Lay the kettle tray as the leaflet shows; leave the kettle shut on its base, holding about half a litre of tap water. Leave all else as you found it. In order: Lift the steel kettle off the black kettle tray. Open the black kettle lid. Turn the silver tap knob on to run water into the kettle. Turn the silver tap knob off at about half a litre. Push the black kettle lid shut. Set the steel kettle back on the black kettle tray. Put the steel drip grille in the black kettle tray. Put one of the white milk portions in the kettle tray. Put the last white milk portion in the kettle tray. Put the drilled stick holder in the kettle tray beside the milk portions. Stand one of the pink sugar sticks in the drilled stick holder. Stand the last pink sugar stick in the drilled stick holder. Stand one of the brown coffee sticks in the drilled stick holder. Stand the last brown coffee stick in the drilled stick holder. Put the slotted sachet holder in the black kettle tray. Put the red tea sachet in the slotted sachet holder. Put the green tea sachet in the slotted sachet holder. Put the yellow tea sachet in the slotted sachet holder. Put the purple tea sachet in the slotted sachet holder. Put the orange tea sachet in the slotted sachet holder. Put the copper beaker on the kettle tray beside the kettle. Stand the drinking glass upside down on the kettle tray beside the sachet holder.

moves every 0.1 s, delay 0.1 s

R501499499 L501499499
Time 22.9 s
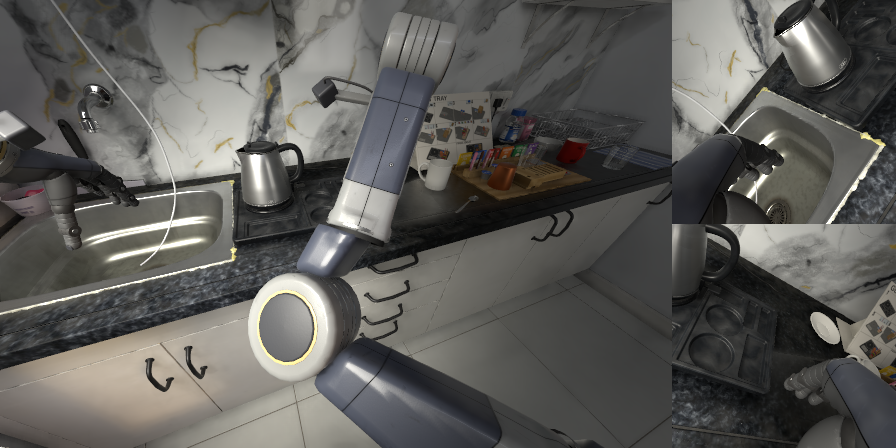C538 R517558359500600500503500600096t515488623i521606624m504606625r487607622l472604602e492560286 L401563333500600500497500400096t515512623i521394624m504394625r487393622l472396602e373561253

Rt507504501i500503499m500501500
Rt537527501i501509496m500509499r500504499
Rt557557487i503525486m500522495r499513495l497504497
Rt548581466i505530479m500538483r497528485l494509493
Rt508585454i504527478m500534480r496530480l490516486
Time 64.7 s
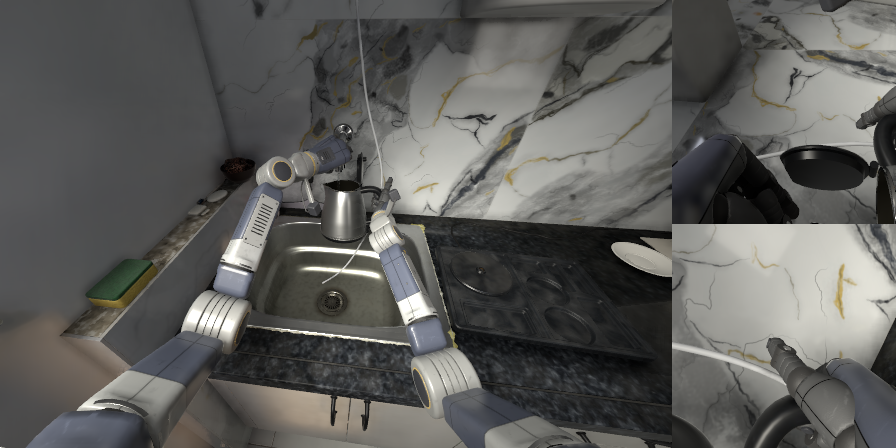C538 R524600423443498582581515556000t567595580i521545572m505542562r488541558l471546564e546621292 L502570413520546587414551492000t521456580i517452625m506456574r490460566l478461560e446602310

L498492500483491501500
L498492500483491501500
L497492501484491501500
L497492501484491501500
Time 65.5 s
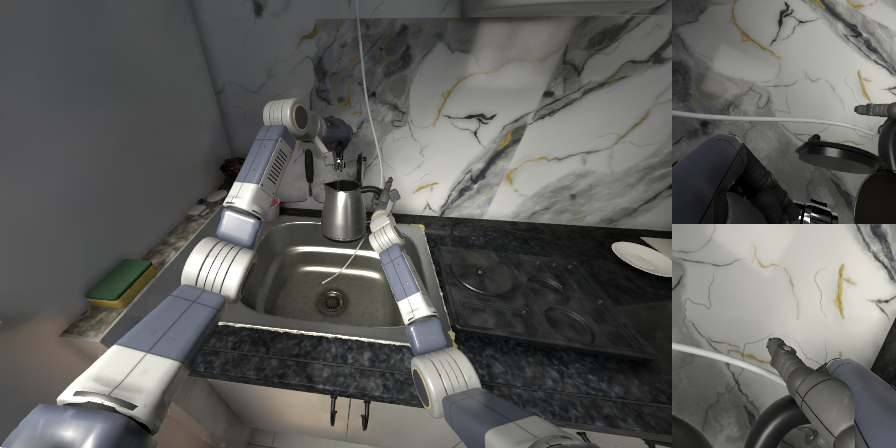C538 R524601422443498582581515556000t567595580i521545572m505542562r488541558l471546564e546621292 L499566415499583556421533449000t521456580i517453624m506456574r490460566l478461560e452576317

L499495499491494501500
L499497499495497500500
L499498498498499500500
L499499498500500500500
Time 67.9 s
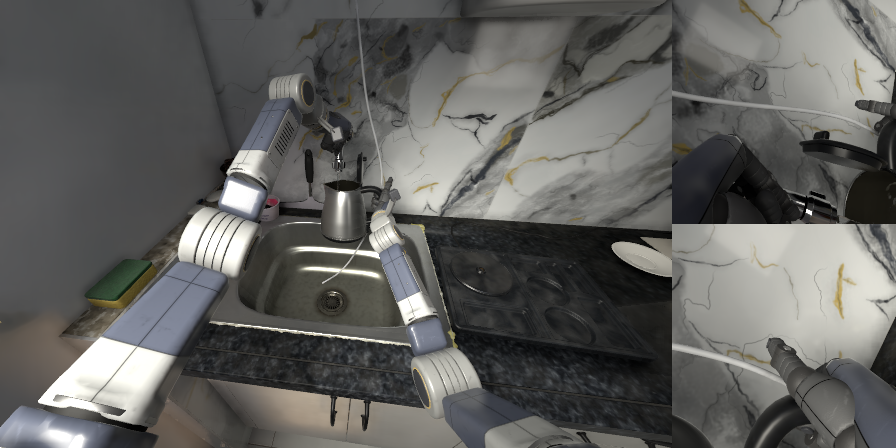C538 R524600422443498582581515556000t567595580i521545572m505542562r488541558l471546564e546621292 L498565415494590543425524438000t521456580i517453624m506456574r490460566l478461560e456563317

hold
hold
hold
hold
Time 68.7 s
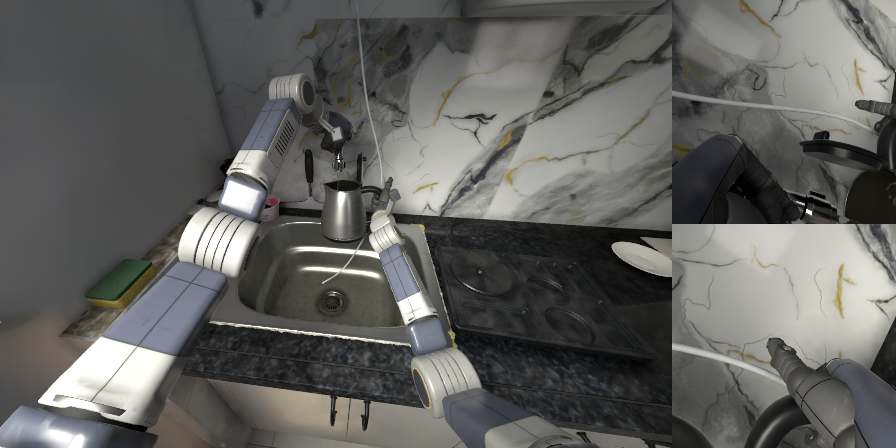C538 R524601422443498582581515556000t567595580i521545572m505542562r488541558l471546564e546621292 L498565415494590543425524438000t521456580i517453624m506456574r490460566l478461560e456563317

hold
hold
hold
hold
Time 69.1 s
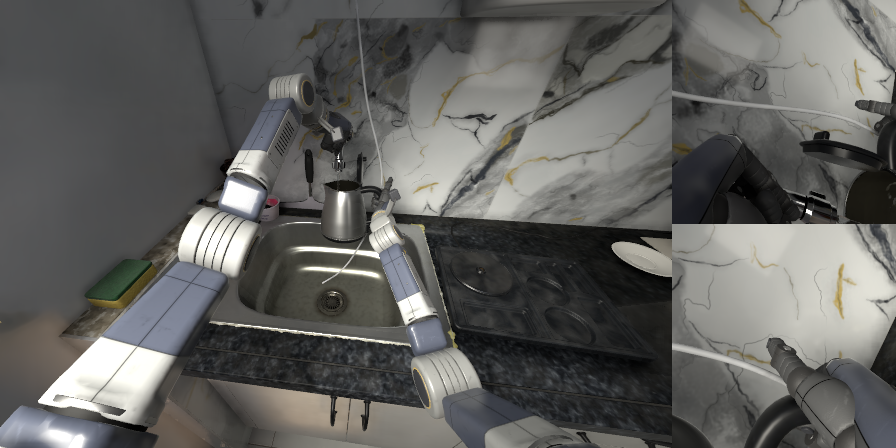C538 R524601422443498582581515556000t567595580i521545572m505542562r488541558l471546564e546621292 L498565415494590543425524438000t521456580i517453624m506456574r490460566l478461560e456563317

hold
hold
hold
hold
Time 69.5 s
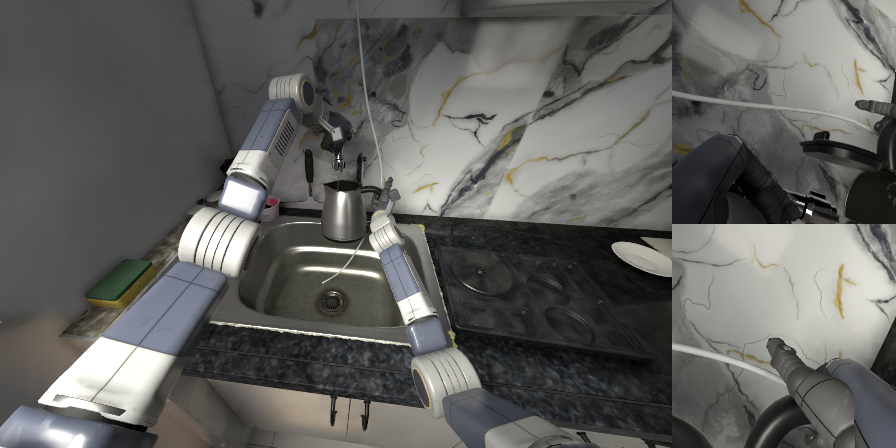C538 R524601422443498582581515556000t567595580i521545572m505542562r488541558l471546564e546621292 L498565415494590543425524438000t521456580i517453624m506456574r490460566l478461560e456563317

hold
hold
hold
hold
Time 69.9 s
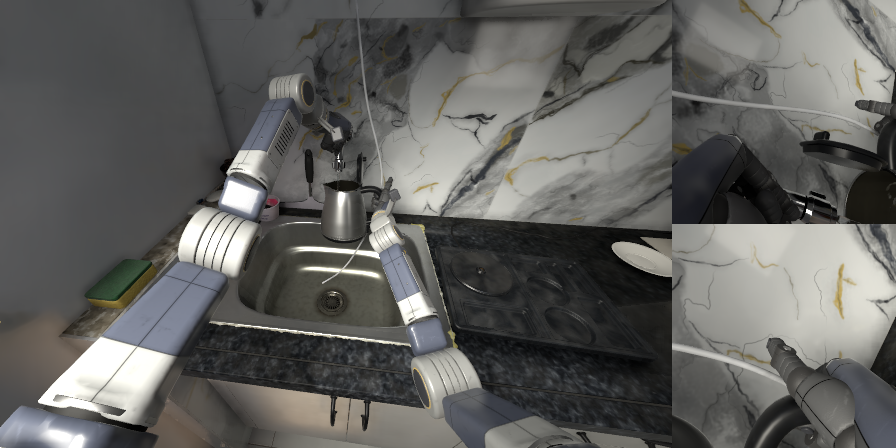C538 R524601422443498582581515556000t567595580i521545572m505542562r488541558l471546564e546621292 L498565415494590543425524438000t521456580i517453624m506456574r490460566l478461560e456563317

hold
hold
hold
hold
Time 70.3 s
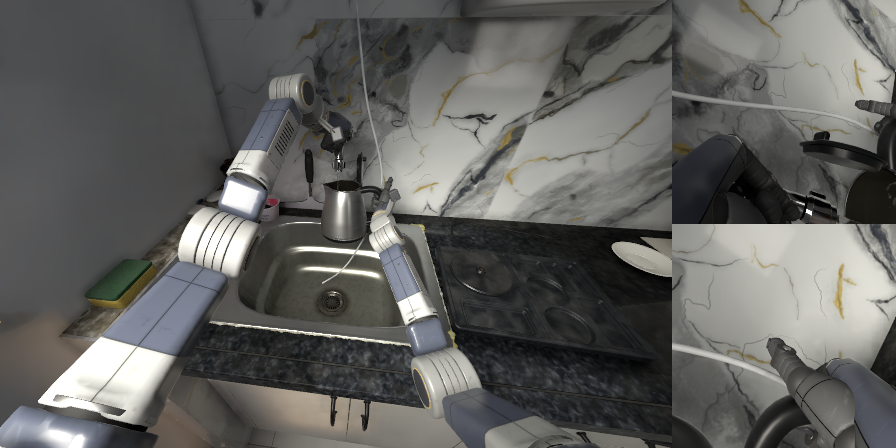C538 R524601422443498582581515556000t567595580i521545572m505542562r488541558l471546564e546621292 L498565415494590543425524438000t521456580i517453624m506456574r490460566l478461560e456563317

hold
hold
hold
hold
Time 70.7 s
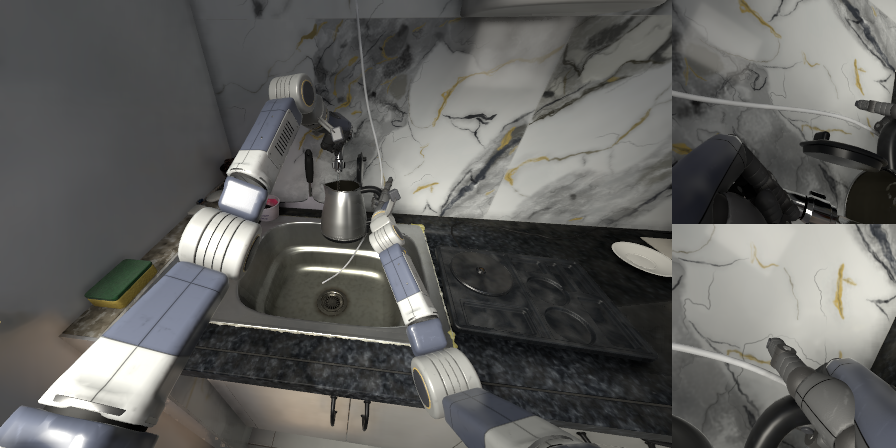C538 R524601422443498582581515556000t567595580i521545572m505542562r488541558l471546564e546621292 L498565415494590543425524438000t521456580i517453624m506456574r490460566l478461560e456563317

hold
hold
hold
hold
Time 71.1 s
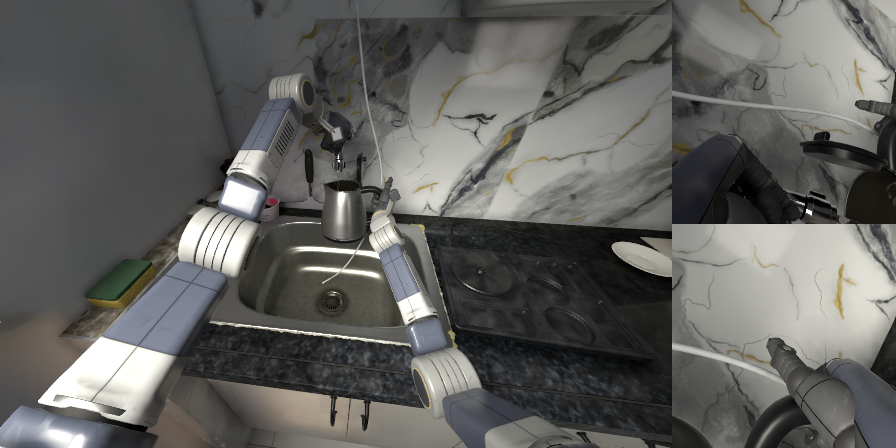C538 R524601422443498582581515556000t567595580i521545572m505542562r488541558l471546564e546621292 L498565415494590543425524438000t521456580i517453624m506456574r490460566l478461560e456563317

hold
hold
hold
hold
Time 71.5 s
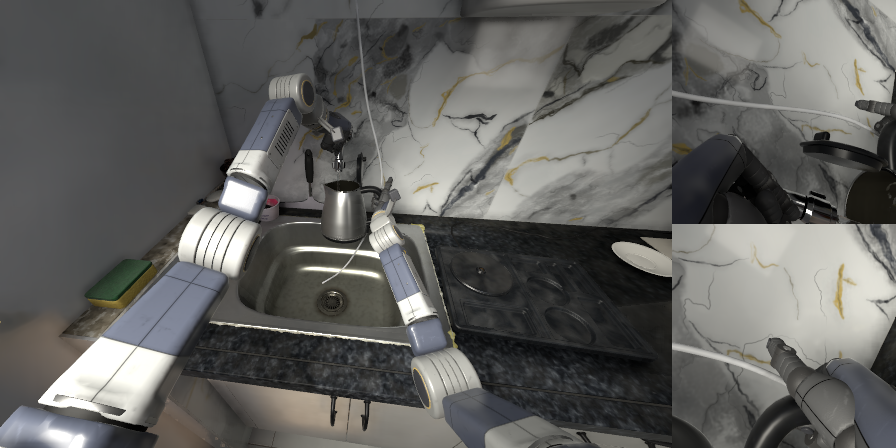C538 R524601422443498582581515556000t567595580i521544572m505542562r488541558l471546564e546621292 L498565415494590543425524438000t521456580i517453624m506456574r490460566l478461560e456563317

hold
Rl500500499
hold
hold
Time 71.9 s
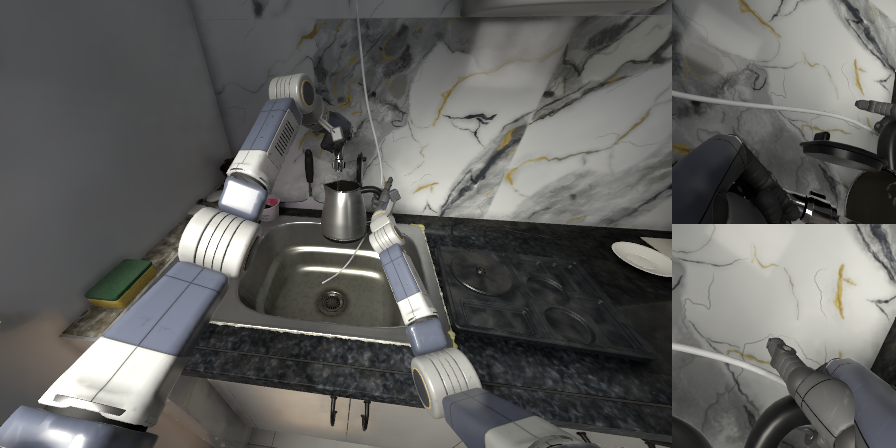C538 R524601422443498582581515556000t567595580i521544572m505542562r488541558l471546564e546621292 L498565415494590543425524438000t521456580i517453624m506456574r490460566l478461560e456563317

hold
hold
hold
hold
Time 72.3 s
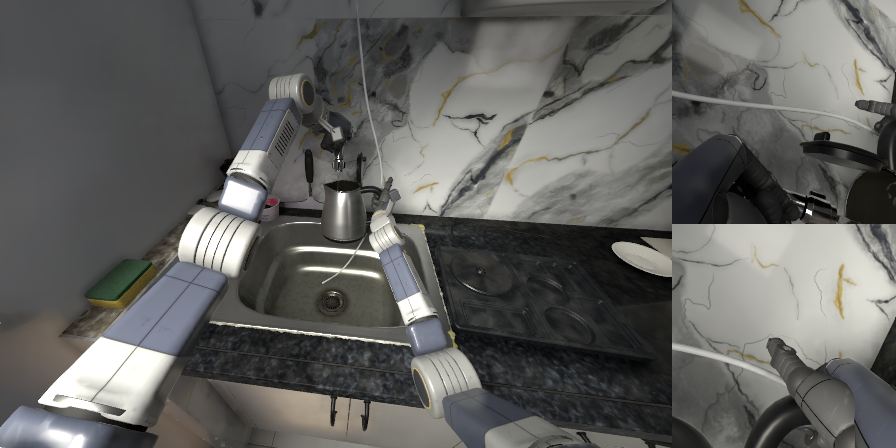C538 R524601422443498582581515556000t567595580i521544572m505542562r488541558l471546564e546621292 L498565415494590543425524438000t521456580i517453624m506456574r490460566l478461560e456563317

hold
hold
hold
hold
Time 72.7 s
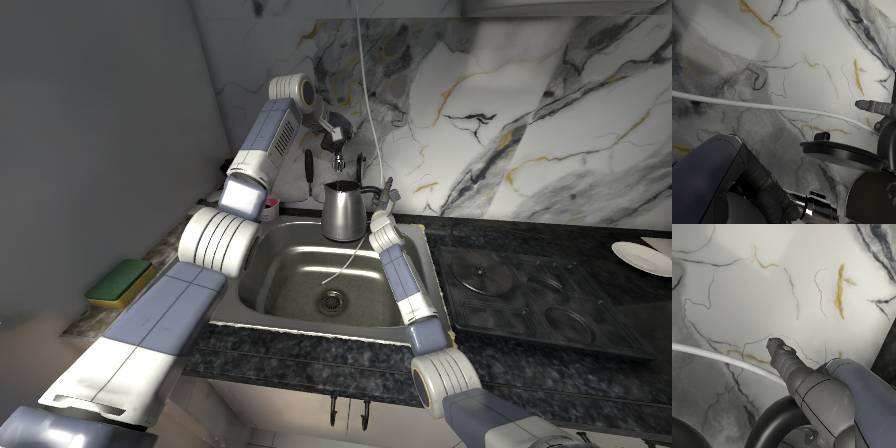C538 R524601422443498582581515556000t567595580i521544572m505542562r488541558l471546564e546621292 L498565415494590543425524438000t521456580i517453624m506456574r490460566l478461560e456563317

hold
hold
hold
hold
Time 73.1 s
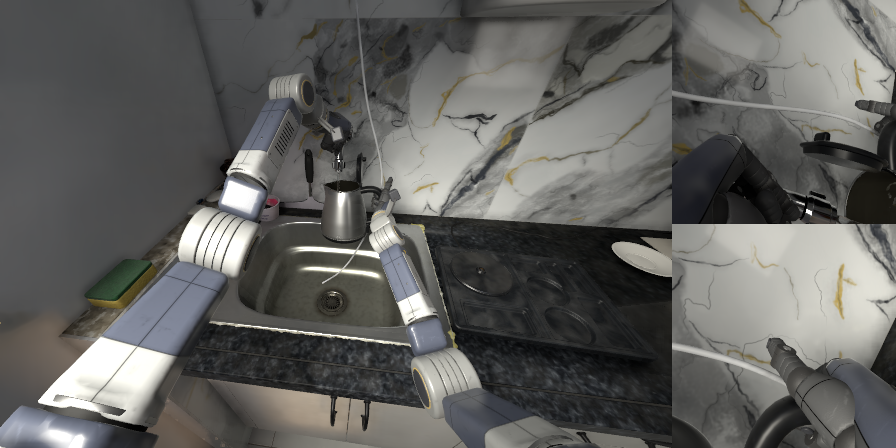C538 R524601422443498582581515556000t567595580i521544572m505542562r488541558l471546564e546621292 L498565415494590543425524438000t521456580i517453624m506456574r490460566l478461560e456563317

hold
hold
hold
hold
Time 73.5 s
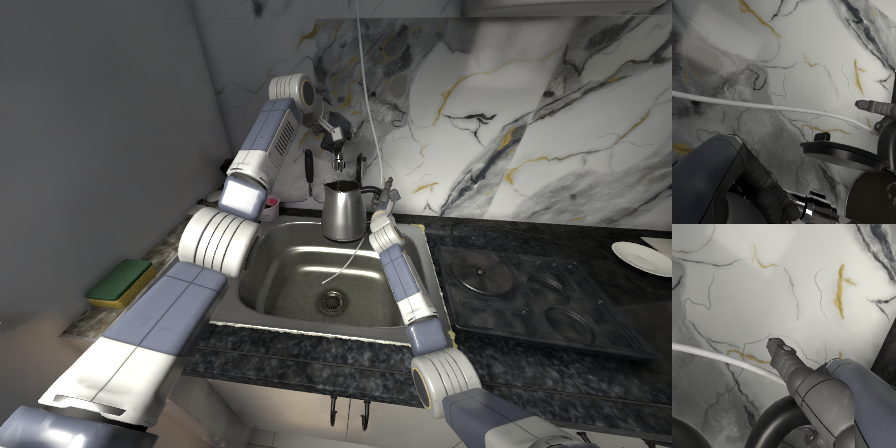C538 R524601422443498582581515556000t567595580i521544572m505542562r488541558l471546564e546621292 L498565415494590543425524438000t521456580i517453624m506456574r490460566l478461560e456563317

hold
Ri501501494
hold
hold
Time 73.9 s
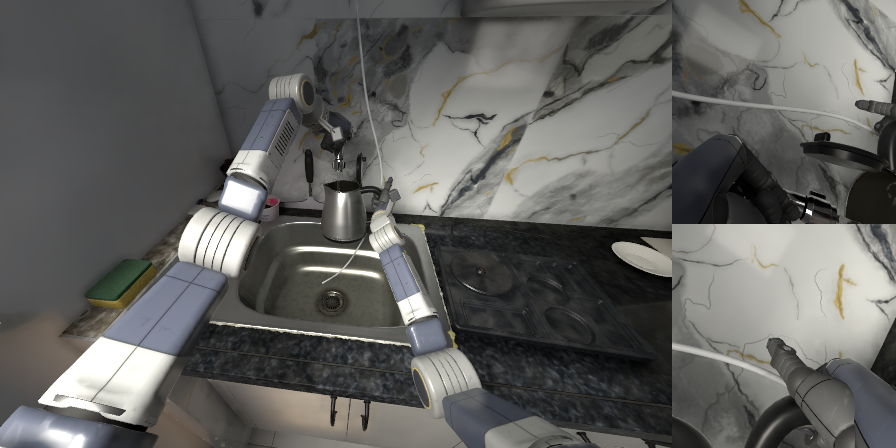C538 R524601422443498582581515556000t567595580i521544572m505542562r488541558l471546564e546621292 L498565415494590543425524438000t521456580i517453624m506456574r490460566l478461560e456563317

hold
Rm500502495
hold
hold
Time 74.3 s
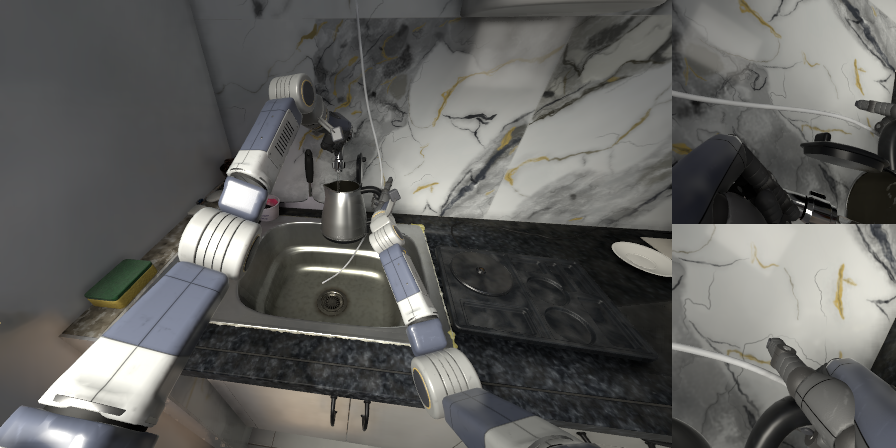C538 R524601422443498582581515556000t567595580i521544571m505541561r488541558l471546564e546621292 L498565415494590543425524438000t521456580i517453624m506456574r490460566l478461560e456563317

Rr500501497
hold
hold
hold
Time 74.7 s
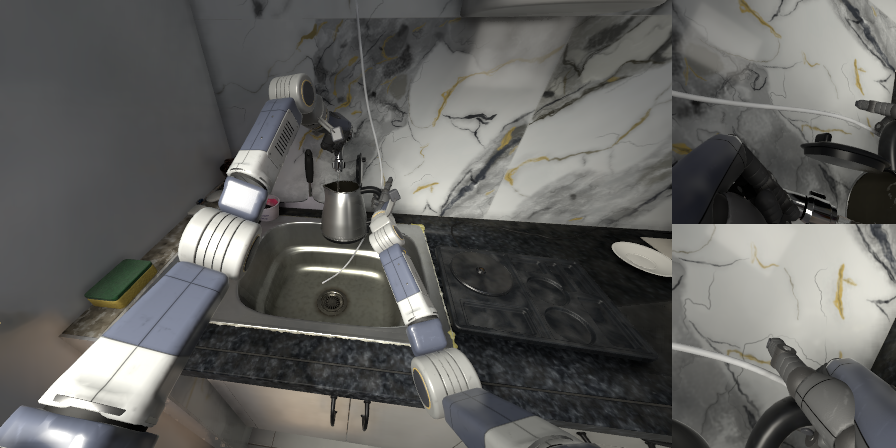C538 R524601422443498582581514556000t566595580i521544571m504541561r488541558l471546564e546621292 L498565415494590543425524438000t521456580i517453624m506456574r490460566l478461560e456563317

hold
hold
hold
hold
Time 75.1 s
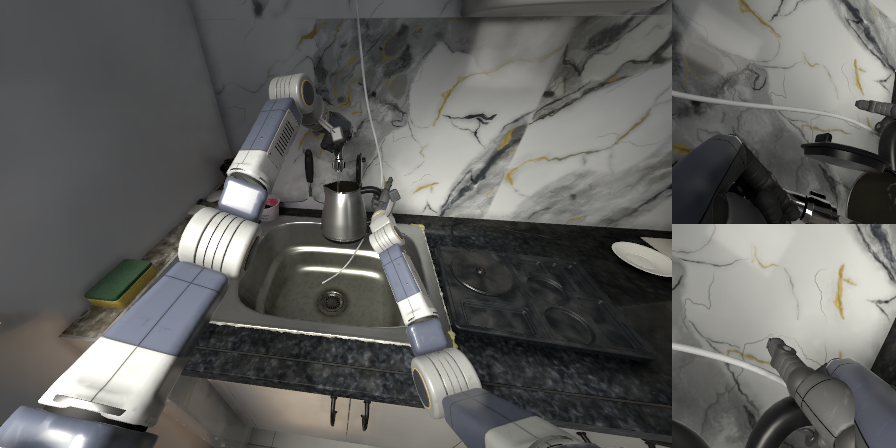C538 R524601422443498582581514556000t566595580i521543571m504541561r488541558l471546564e546621292 L498565415494590543425524438000t521456580i517453624m506456574r490460566l478461560e456563317

hold
hold
hold
hold
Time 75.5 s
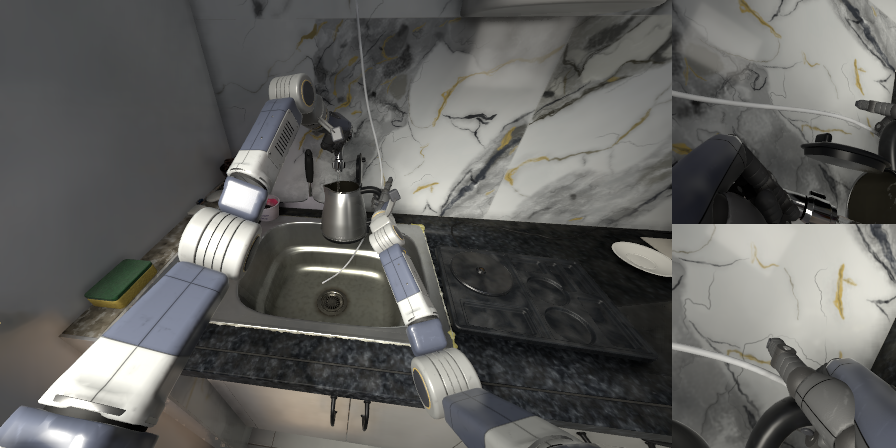C538 R524601422443498582581514556000t566595580i521543571m504541561r488541558l471546564e546621292 L498565415494590543425524438000t521456580i517453624m506456574r490460566l478461560e456563317

hold
hold
hold
hold
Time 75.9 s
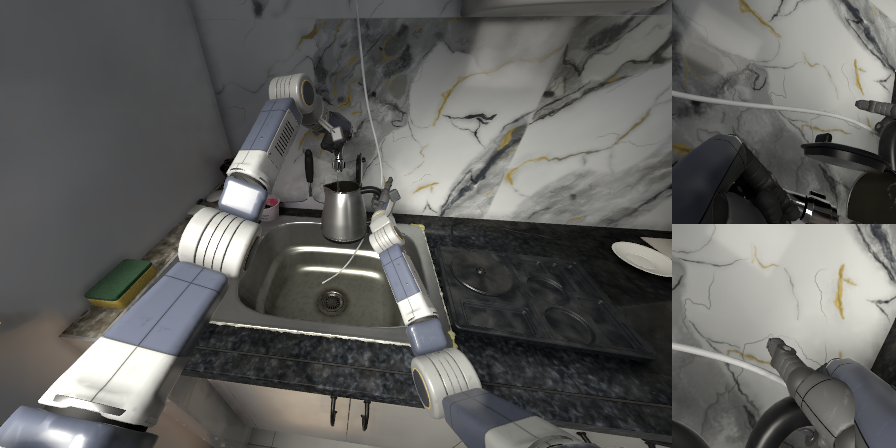C538 R524601422443498582581514556000t566595580i521543571m504541561r488541558l471546564e546621292 L498565415494590543425524438000t521456580i517453624m506456574r490460566l478461560e456563317

hold
hold
hold
hold
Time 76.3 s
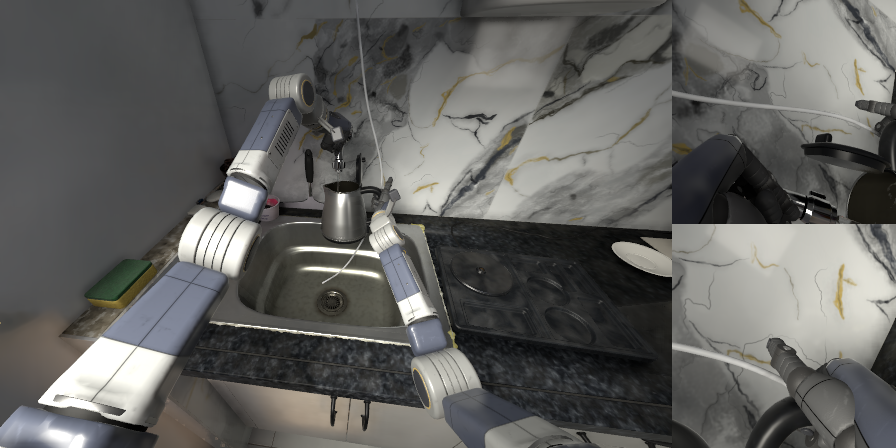C538 R524601422443498582581514556000t566595580i521543571m504541561r488541558l471546564e546621292 L498565415494590543425524438000t521456580i517453624m506456574r490460566l478461560e456563317

hold
hold
hold
hold
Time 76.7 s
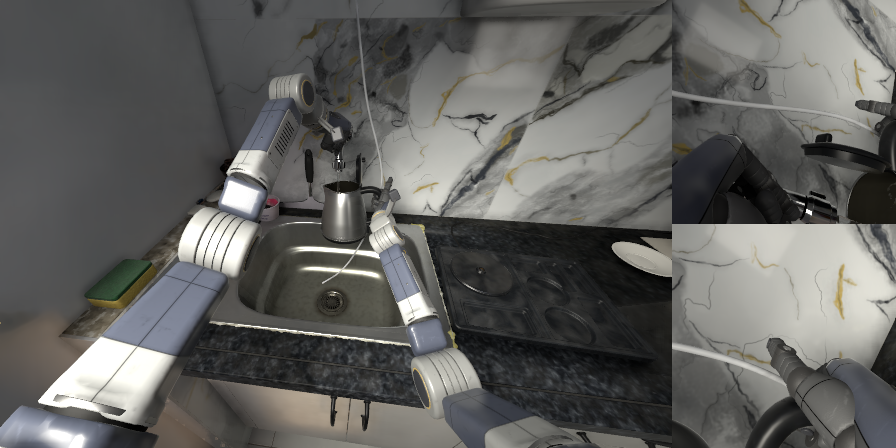C538 R524601422443498582581514556000t566595580i521543571m504541561r488541558l471546564e546621292 L498565415494590543425524438000t521456580i517453624m506456574r490460566l478461560e456563317

hold
hold
hold
hold
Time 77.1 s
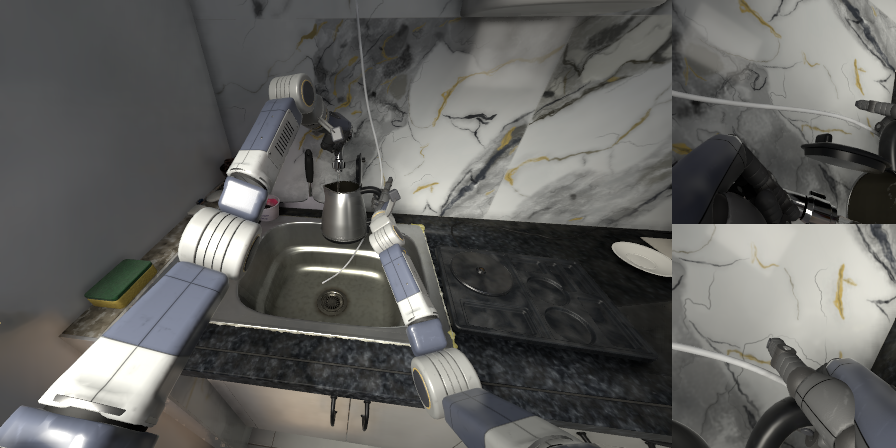C538 R524601422443498582581514556000t566595580i521543571m504541561r488541558l471546564e546621292 L498565415494590543425524438000t521456580i517453624m506456574r490460566l478461560e456563317

hold
hold
hold
hold
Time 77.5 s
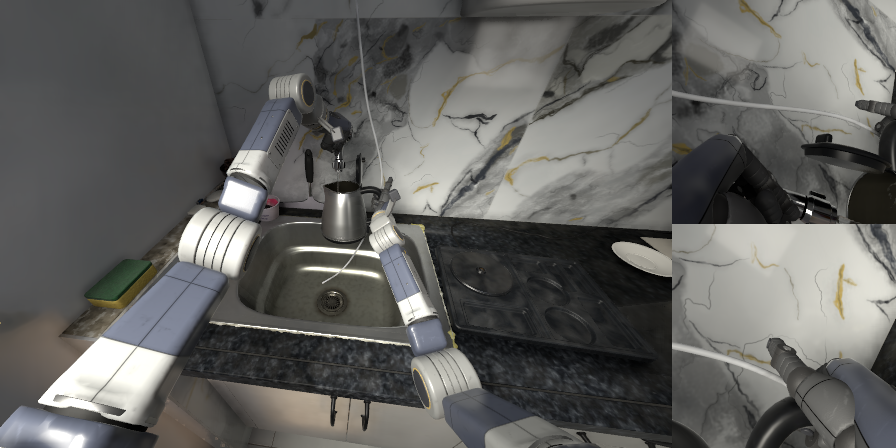C538 R524601422443498582581514556000t566595580i521543571m504541561r488541558l471546564e546621292 L498565415494590543425524438000t521456580i517453624m506456574r490460566l478461560e456563317

hold
hold
hold
hold
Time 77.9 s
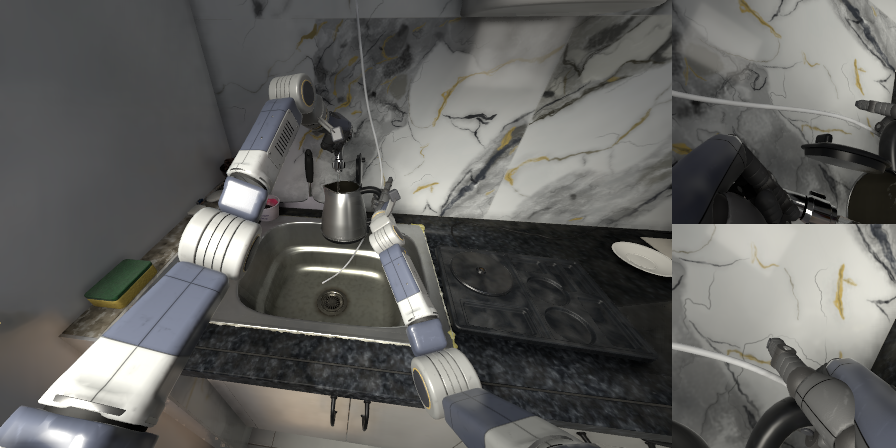C538 R524601422443498582581514556000t566595580i521543571m504541561r488541558l471546564e546621292 L498565415494590543425524438000t521456580i517453624m506456574r490460566l478461560e456563317

hold
hold
hold
hold
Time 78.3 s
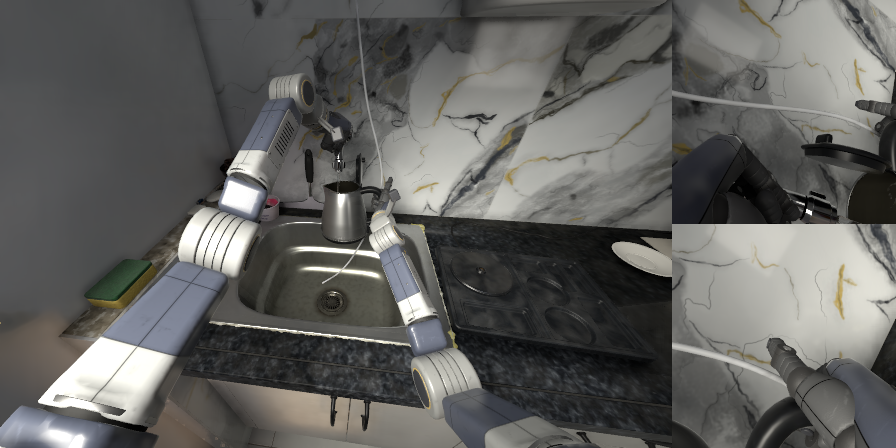C538 R524601422443498582581514556000t566595580i521543571m504541561r488541558l471546564e546621292 L498565415494590543425524438000t521456580i517453624m506456574r490460566l478461560e456563317

hold
hold
hold
hold
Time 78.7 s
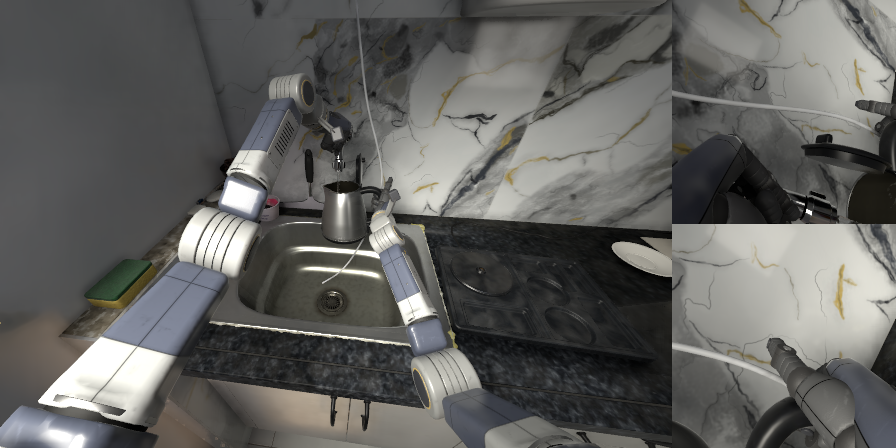C538 R524601422443498582581514556000t566595580i521543571m504541561r488541558l471546564e546621292 L498565415494590543425524438000t521456580i517453624m506456574r490460566l478461560e456563317

hold
hold
hold
hold
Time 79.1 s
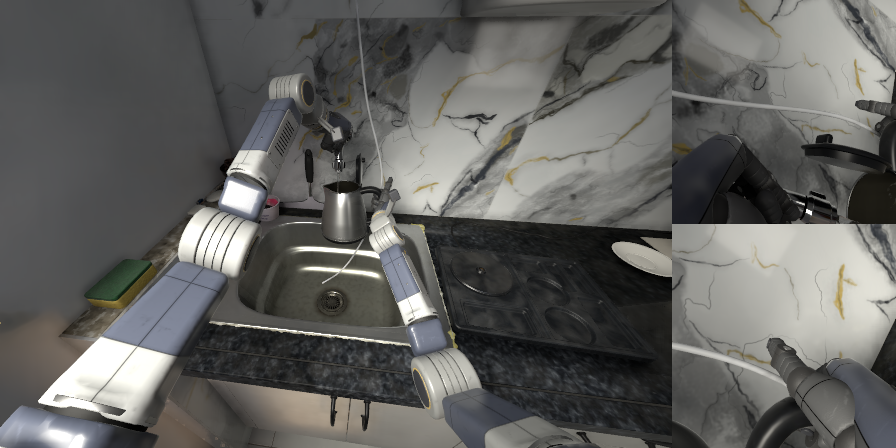C538 R524601422443498582581514556000t566595580i521543571m504541561r488541558l471546564e546621292 L498565415494590543425524438000t521456580i517453624m506456574r490460566l478461560e456563317

hold
hold
hold
hold
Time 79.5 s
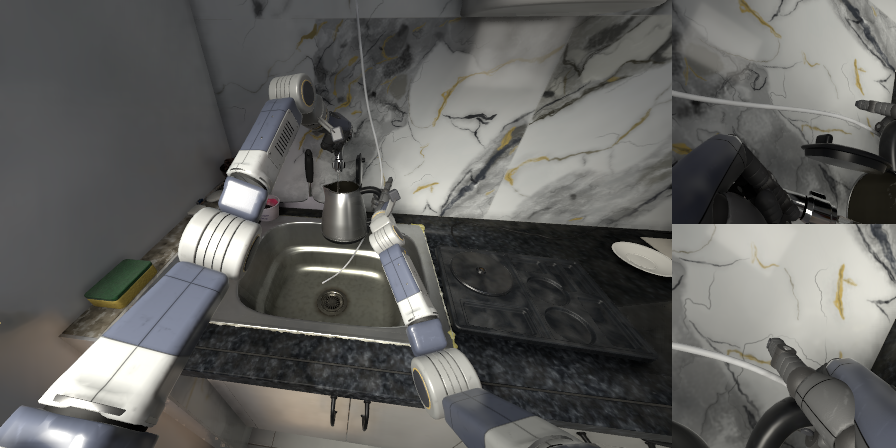C538 R524601422443498582581514556000t566595580i521543571m504541561r488541558l471546564e546621292 L498565415494590543425524438000t521456580i517453624m506456574r490460566l478461560e456563317

hold
hold
hold
hold
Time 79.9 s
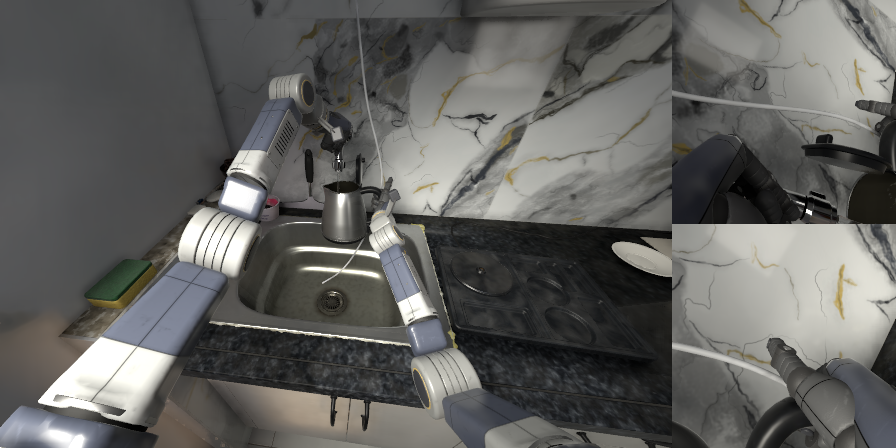C538 R524601422443498582581514556000t566595580i521543571m504541561r488541558l471546564e546621292 L498565415494590543425524438000t521456580i517453624m506456574r490460566l478461560e456563317

hold
hold
hold
hold
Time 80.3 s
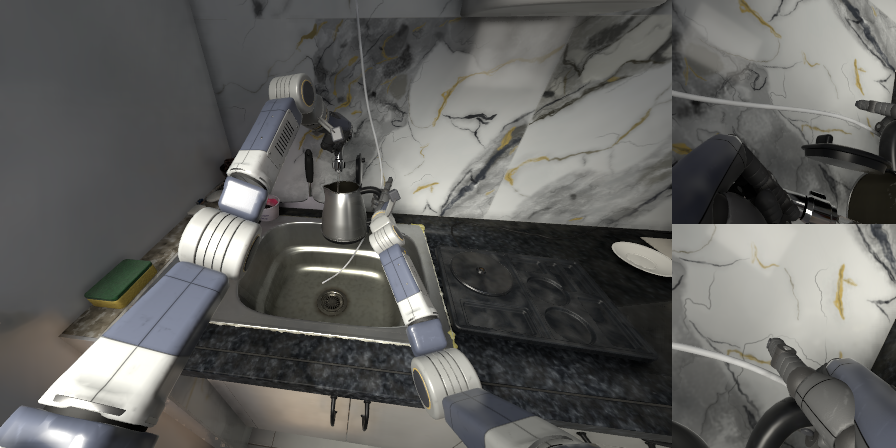C538 R524601422443498582581514556000t566595580i521543571m504541561r488541558l471546564e546621292 L498565415494590543425524438000t521456580i517453624m506456574r490460566l478461560e456563317

hold
hold
Ri501502494
hold
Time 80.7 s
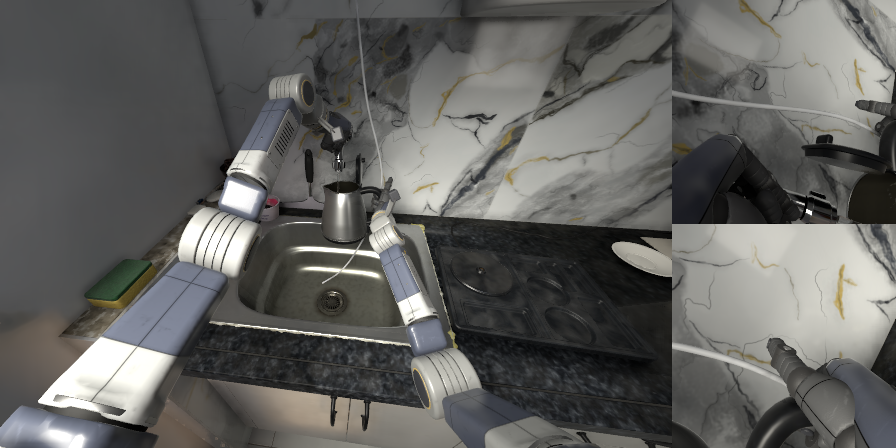C538 R524601422443498582581514556000t566595580i521543571m504541561r488541558l471546564e546622292 L498565415494590543425524438000t521456580i517453624m506456574r490460566l478461560e456564317

hold
hold
hold
hold
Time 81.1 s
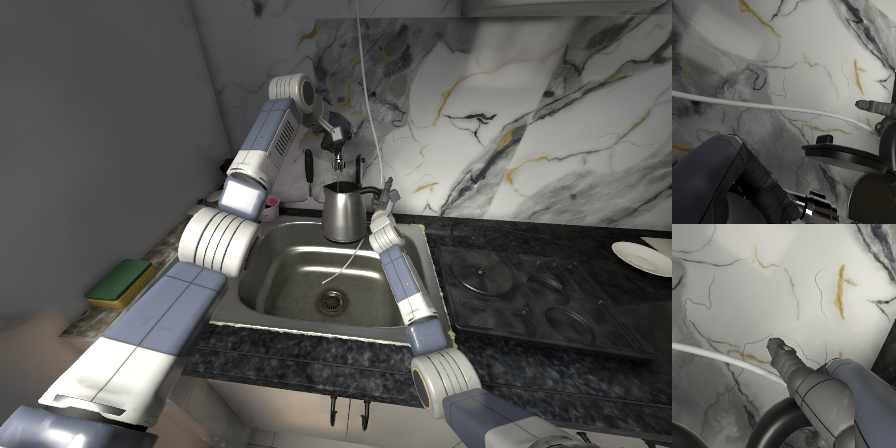C538 R524601422443498582581514556000t566595580i521543571m504541561r488541558l471546564e546622292 L498565415494590543425524438000t521456580i517453624m506456574r490460566l478461560e456564317

hold
hold
hold
hold
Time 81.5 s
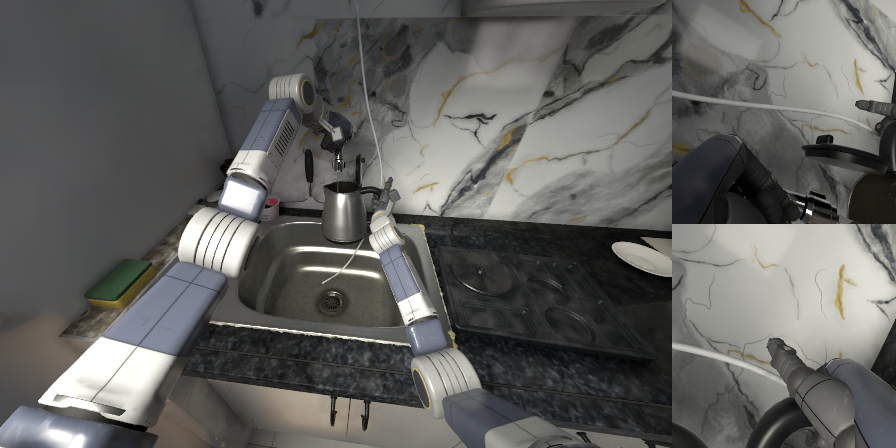C538 R524601422443498582581514556000t566595580i521543571m504541561r488541558l471546564e546622292 L498565415494590543425524438000t521456580i517453624m506456574r490460566l478461560e456564317

hold
hold
hold
hold
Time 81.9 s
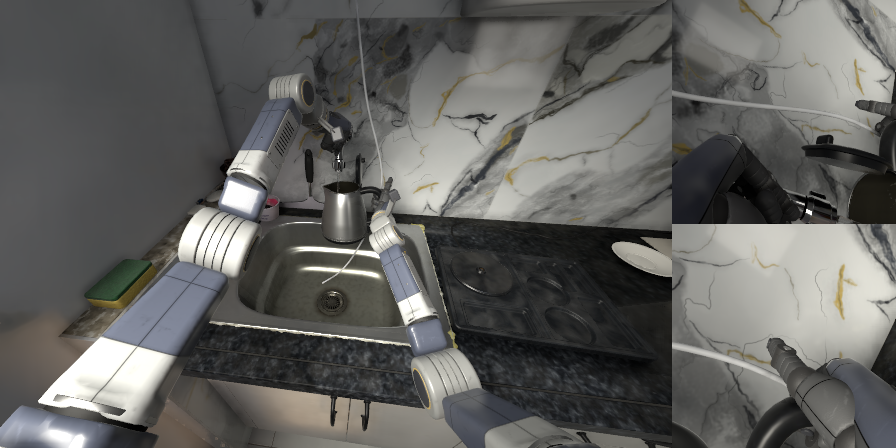C538 R524601422443498582581514556000t566595580i521543571m504541561r488541558l471546564e546622292 L498565415494590543425524438000t521456580i517453624m506456574r490460566l478461560e456564317

hold
hold
hold
hold
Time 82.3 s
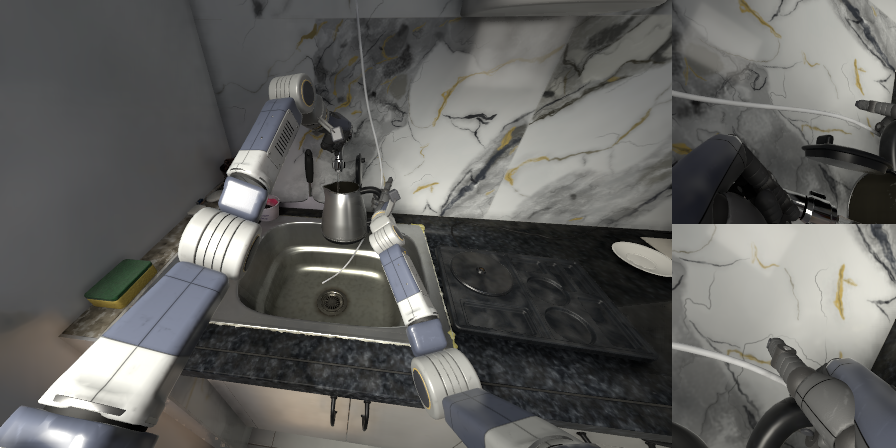C538 R524601422443498582581514556000t566595580i521543571m504541561r488541558l471546564e546622292 L498565415494590543425524438000t521456580i517453624m506456574r490460566l478461560e456564317

hold
hold
L499499496501500500500
L499500496504502500500
